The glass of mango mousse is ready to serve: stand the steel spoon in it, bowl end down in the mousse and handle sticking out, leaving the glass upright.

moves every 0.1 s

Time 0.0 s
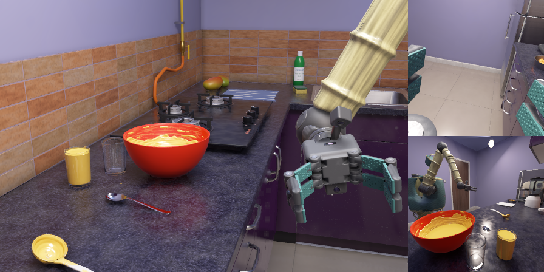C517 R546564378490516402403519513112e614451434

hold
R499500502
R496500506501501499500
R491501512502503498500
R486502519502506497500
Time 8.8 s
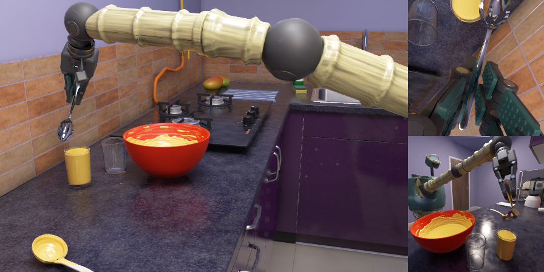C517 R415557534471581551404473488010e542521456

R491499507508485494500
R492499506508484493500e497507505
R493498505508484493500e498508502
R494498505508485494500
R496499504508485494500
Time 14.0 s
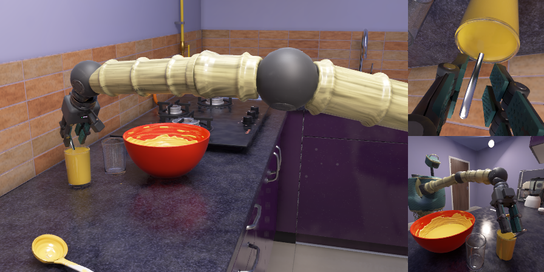C517 R411586535462575553419500442033e539534449

R510485487
R513478483501500500533
R515471479
R516468479500500500532
R514471482
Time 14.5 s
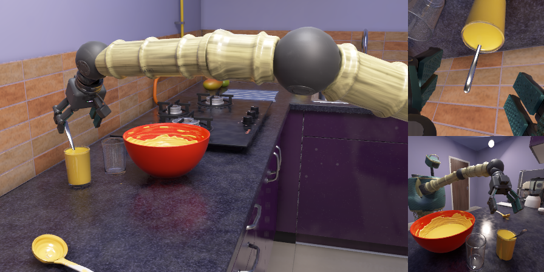C517 R418573525461575554419500442094e545524437

R510477487500500500527
R506485492
R503492496
hold
R501498499
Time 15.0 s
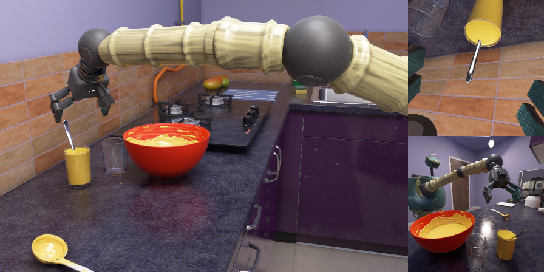C517 R420568522461575554419500442112e548519433

hold
hold
hold
hold
hold
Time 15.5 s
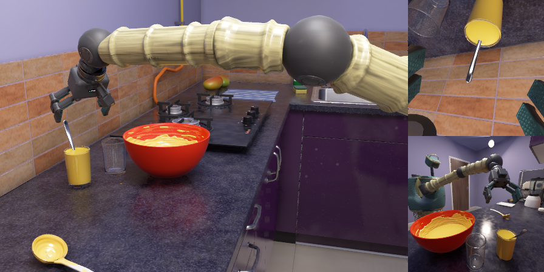C517 R420567522462575554419500442112e548519433

hold
hold
hold
hold
hold
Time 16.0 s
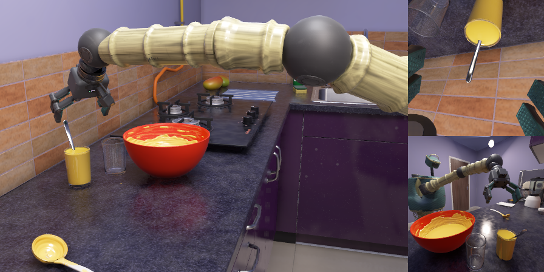C517 R420567522462575554419500442112e548519433

hold
hold
hold
hold
hold
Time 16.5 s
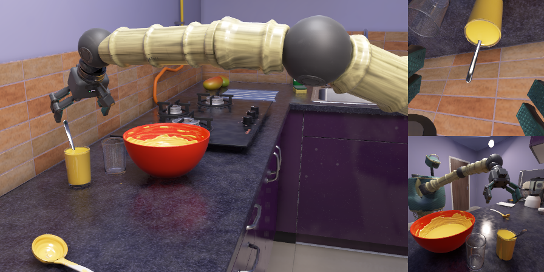C517 R420567522462575554419500442112e548519433

done
